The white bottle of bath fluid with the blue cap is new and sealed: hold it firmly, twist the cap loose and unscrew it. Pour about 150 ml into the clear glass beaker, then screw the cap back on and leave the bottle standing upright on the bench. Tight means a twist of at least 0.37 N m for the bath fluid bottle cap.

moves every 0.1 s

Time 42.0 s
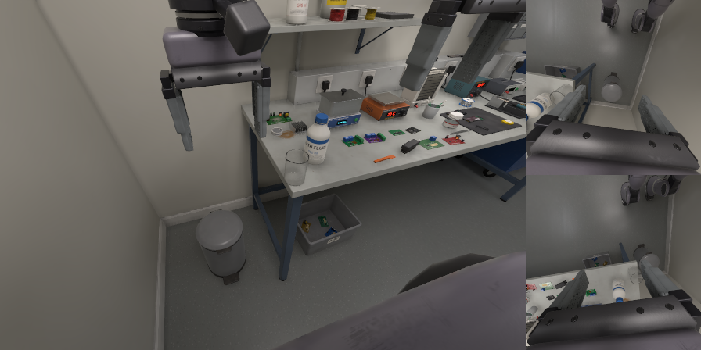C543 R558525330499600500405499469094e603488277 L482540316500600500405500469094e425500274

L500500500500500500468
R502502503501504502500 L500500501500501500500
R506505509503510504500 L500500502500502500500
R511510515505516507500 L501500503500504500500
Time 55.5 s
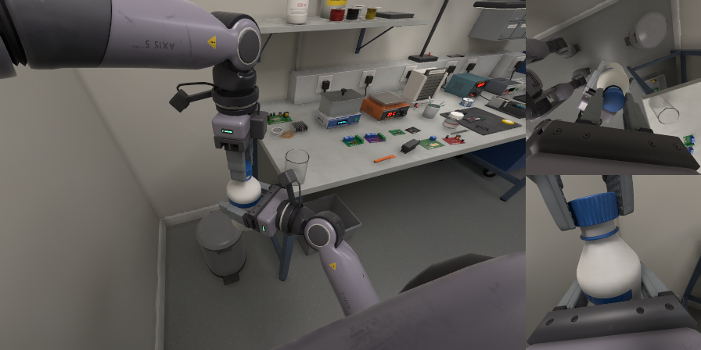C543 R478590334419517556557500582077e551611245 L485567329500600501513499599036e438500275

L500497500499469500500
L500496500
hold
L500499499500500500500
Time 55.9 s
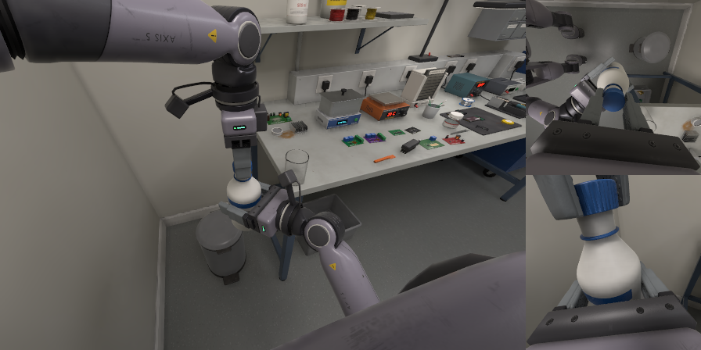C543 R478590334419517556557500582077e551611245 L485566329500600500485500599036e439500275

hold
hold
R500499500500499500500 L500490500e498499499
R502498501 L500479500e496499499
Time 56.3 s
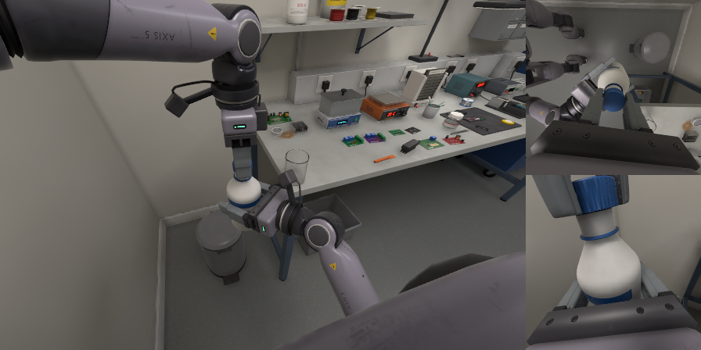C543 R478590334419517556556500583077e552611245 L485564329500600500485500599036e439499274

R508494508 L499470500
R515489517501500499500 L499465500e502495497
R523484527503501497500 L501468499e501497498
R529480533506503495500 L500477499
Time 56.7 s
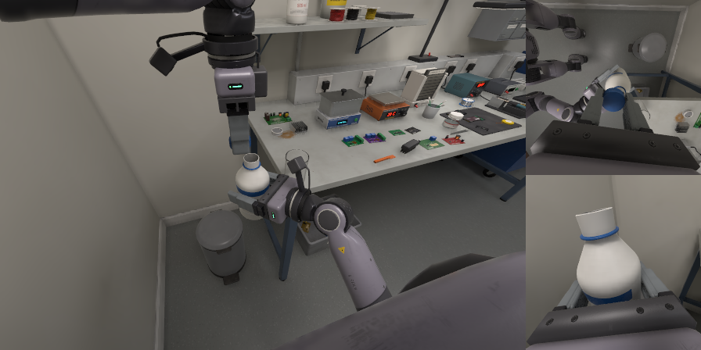C543 R484585341419518556557497582077e555611254 L485550329500600500485500599036e438498273

R532478535509504492500 L500488500e500502500
R532478536511505490500
R532479537512505489500 L500500500
R533479537512505489500
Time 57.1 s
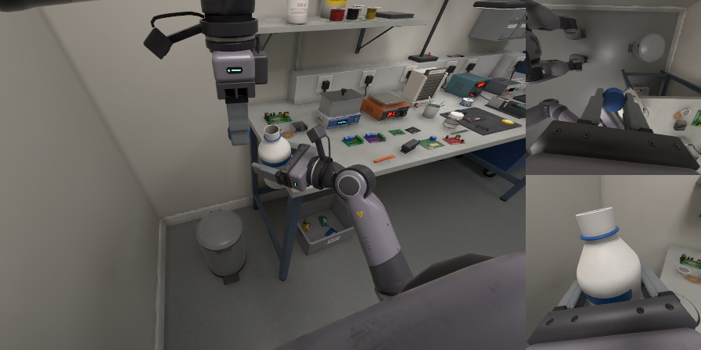C543 R498576357426519564560477577077e563608269 L485547329500600500485500599036e439498274

R534480537512506489500
R533483537512506490500
R534487538513505489500e517487521
R535492539513505488500
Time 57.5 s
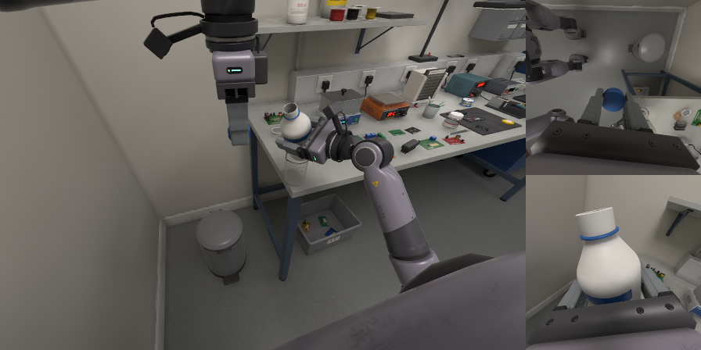C543 R513569374434518573560453565077e571602280 L485547329500600500485500599036e439498274

R535496539513505488500
R535500538513506489500
R532511535512505490500
R528523531510504490500
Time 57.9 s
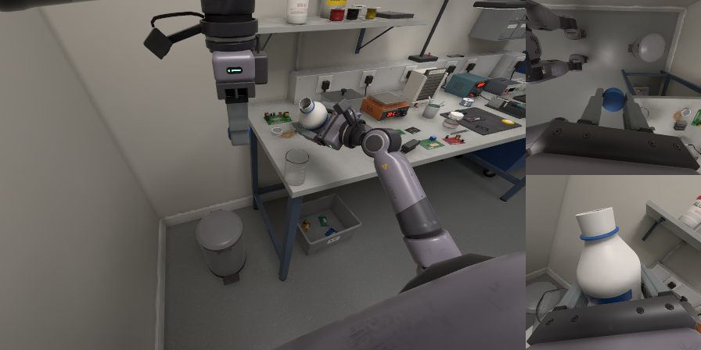C543 R529570391443514581554432550077e579596286 L485547329500600500485500599036e439498274

R520535522507503493500e506500496
R512543513505502496500
R506540507503502497500
R504528504
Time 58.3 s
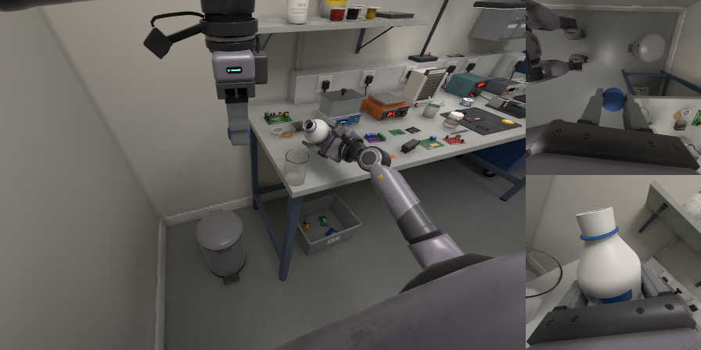C543 R535586398447511584550424541077e581596284 L485547329500600500485500599036e439498274

R502515501
hold
hold
hold
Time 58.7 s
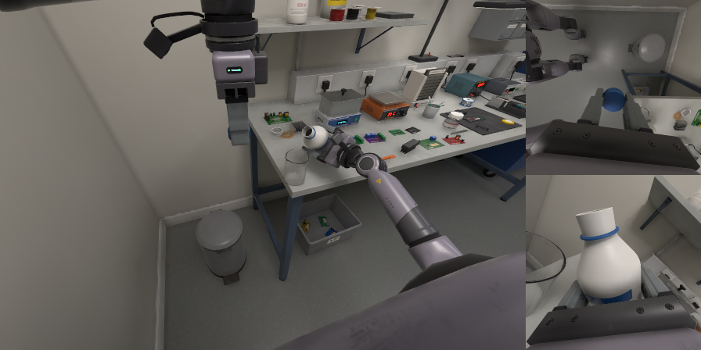C543 R536590399448511584550424541077e582597283 L485547329500600500485500599036e439498274

hold
hold
hold
R499498499
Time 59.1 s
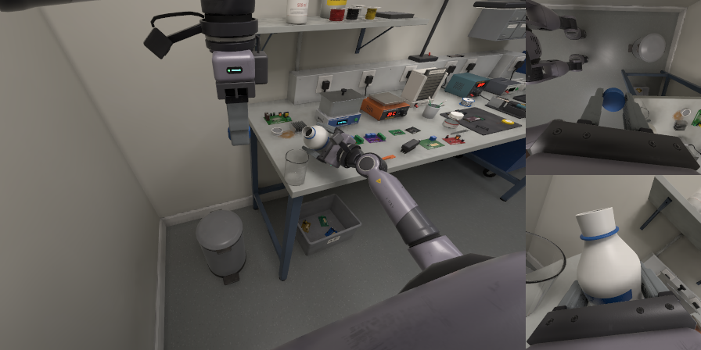C543 R536590399448511584550424541077e582597283 L485547329500600500485500599036e439498274

hold
R500499500501500499500
hold
R500499500501500499500
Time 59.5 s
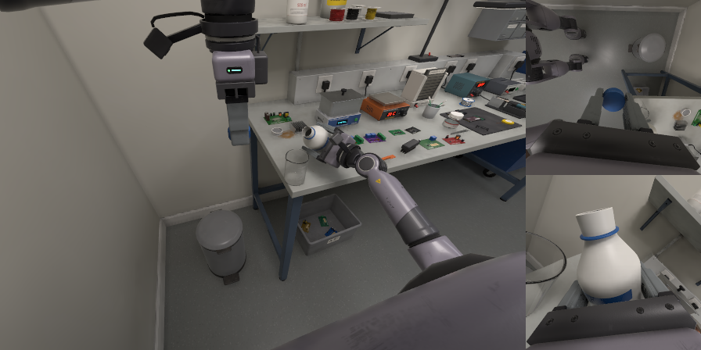C543 R535590399448511584550423541077e582597283 L485547329500600500485500599036e439498274

R502500500505499494500
R504501500510499488500
R504500501512500486500
R503498501512500486500e505498500
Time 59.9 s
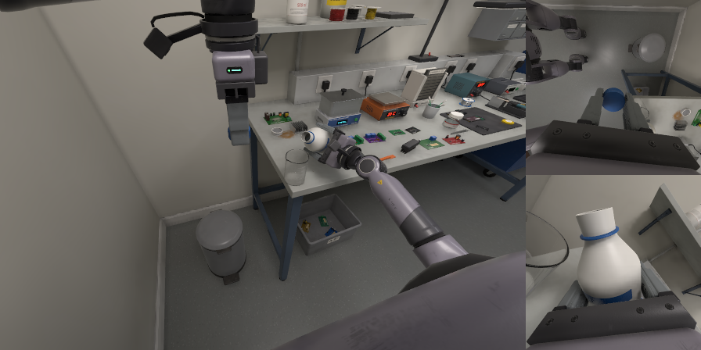C543 R537590399448508585538413531077e584595283 L485547329500600500485500599036e439498274

R502496501512500486500
R501495501511500487500
R501493500509500490500
R500493500506500493500
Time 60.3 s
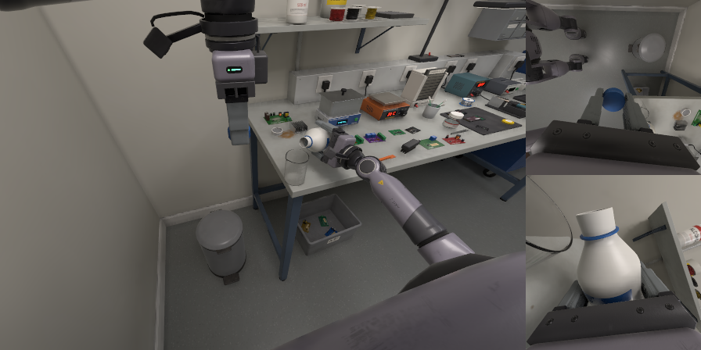C543 R537588399450504586520403516077e587594283 L485547329500600500485500599036e439498274

R500495500503500496500
R500497500502500498500
R500498499
R500498500501500499500
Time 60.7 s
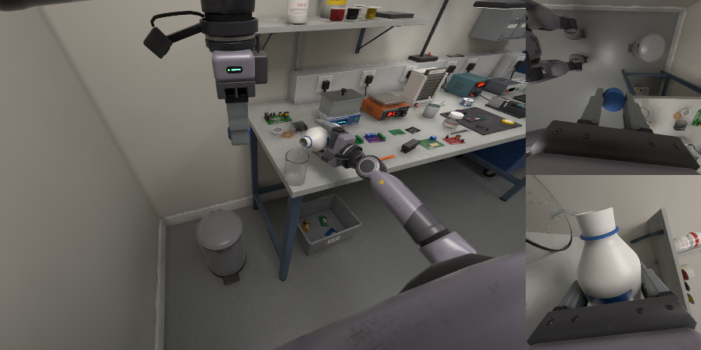C543 R537587399450503586516402513077e587593284 L485547329500600500485500599036e439498274

R500498500
R500498500501500499500
hold
R500498499501499499500
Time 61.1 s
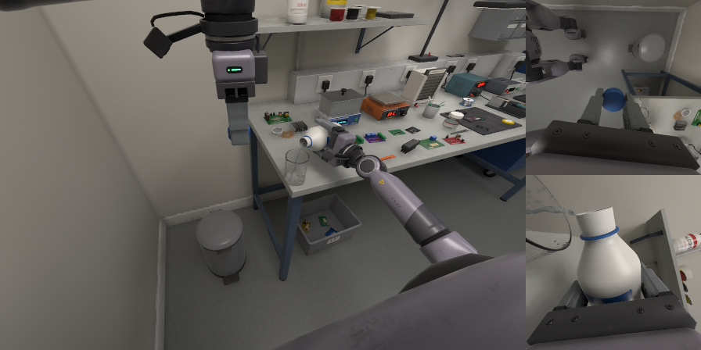C543 R537587399450503587515402512077e587593284 L485547329500600500485500599036e439498274

R500498499501500498500e498500500
Re496502499
R499499500
R500498500501500499500
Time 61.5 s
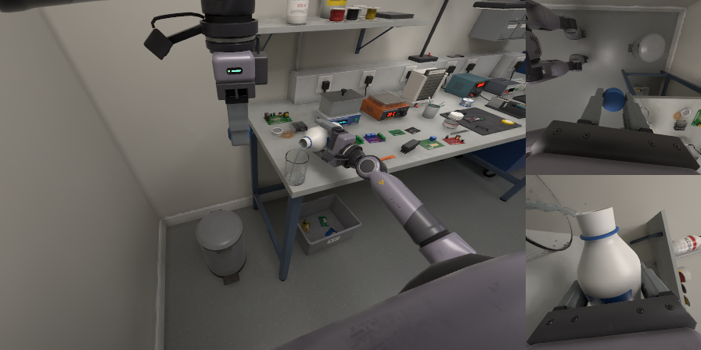C543 R537587399450503587513401511077e587594284 L485547329500600500485500599036e439498274

hold
R500498500501500499500
R500498500501500499500
R500498500501500499500
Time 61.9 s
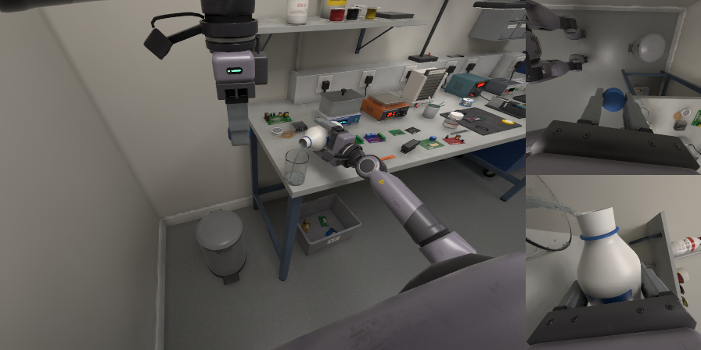C543 R537586399450503587512401510077e587593284 L485547329500600500485500599036e439498274

hold
hold
hold
R500498500502500498500
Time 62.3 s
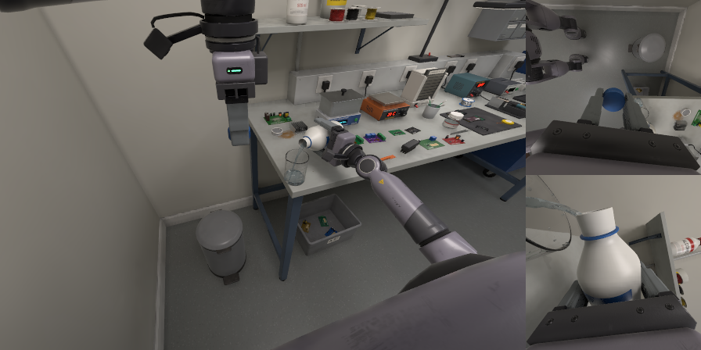C543 R537586399450502587511401509077e587593284 L485547329500600500485500599036e439498274

R500496500503500497500
R500496499502500497500
R500497499502500498500
R500499500501500498500
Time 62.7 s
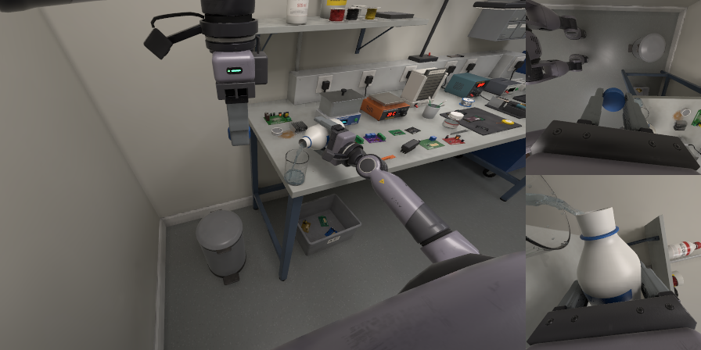C543 R537585399450501587507400506077e588593284 L485547329500600500485500599036e439498274

R500499500
R500498500501500499500
R499498499
R500498500501500499500
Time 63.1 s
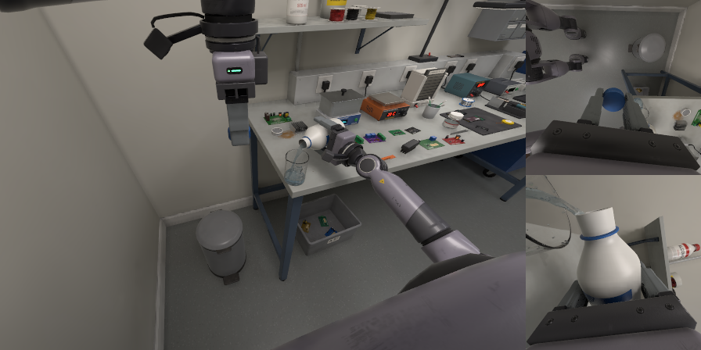C543 R537585399450501587506400505077e588593284 L485547329500600500485500599036e439498274

R500498500501500499500
R500498500501500499500
R500498499501500499500
R500498499501500499500
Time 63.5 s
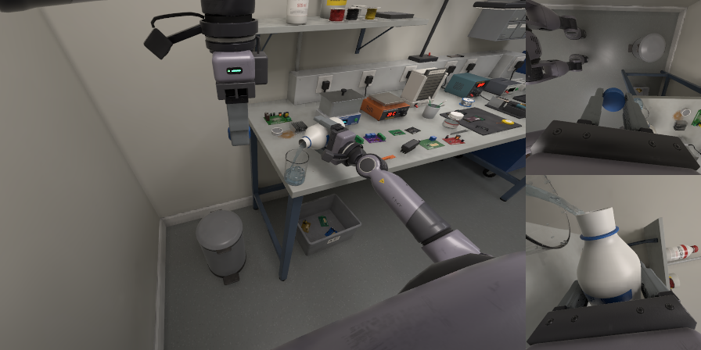C543 R537584399450501587504400503077e588593284 L485547329500600500485500599036e439498274

R500499500501500499500
R500498500501500499500
R500498500501500498500
hold
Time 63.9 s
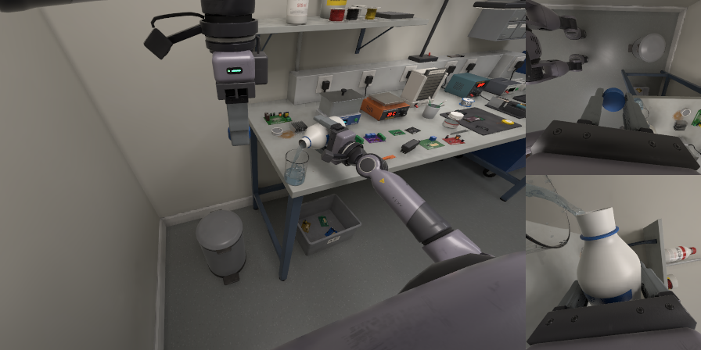C543 R537584399450501587502400502077e589592284 L485547329500600500485500599036e439498274

R500498500501500499500
hold
hold
hold
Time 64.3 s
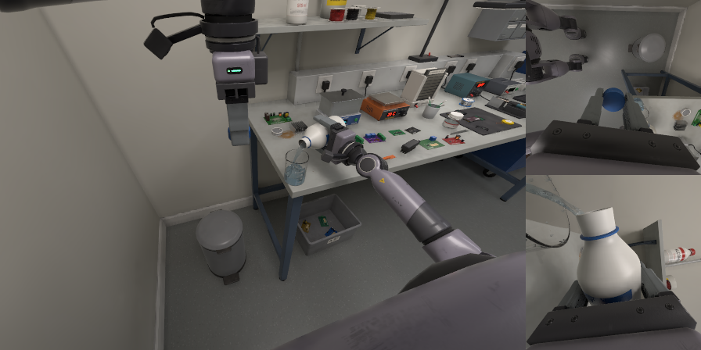C543 R537584399450500587501400501077e589592284 L485547329500600500485500599036e439498274

hold
hold
R500500500e500500500
hold
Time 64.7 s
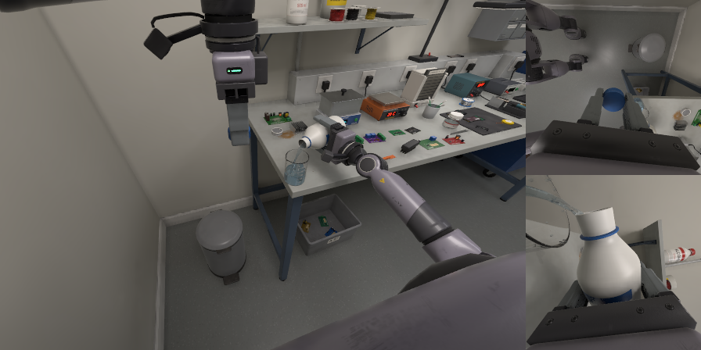C543 R537584399450500587501400501077e589592284 L485547329500600500485500599036e439498274

hold
hold
hold
R500498499501500499500e501500500
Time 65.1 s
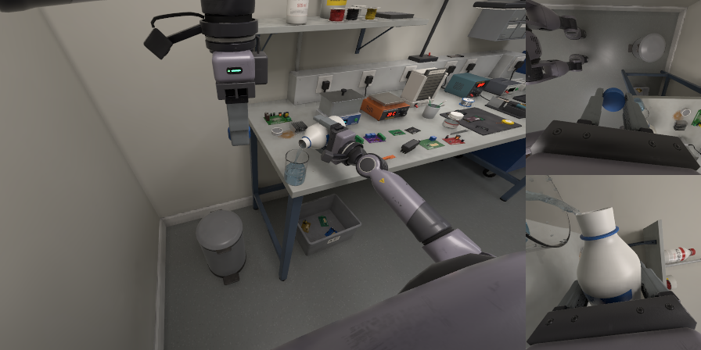C543 R537584399450500587501400501077e589592284 L485547329500600500485500599036e439498274

R500498499502500498500e501500500
R501503500498500503500e498501500
R501508501493500509500e496503499
R501510501490500511500e495504499
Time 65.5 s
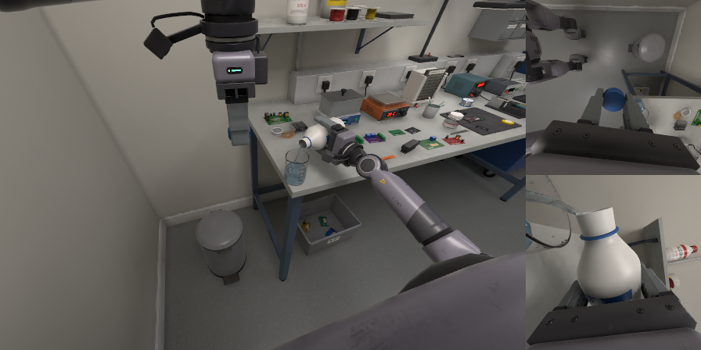C543 R537585399450501587506400505077e588593284 L485547329500600500485500599036e439498274

R501511501490500512500e494504499
R500509500490500512500
R500507499490500512500
R499506499490500511500
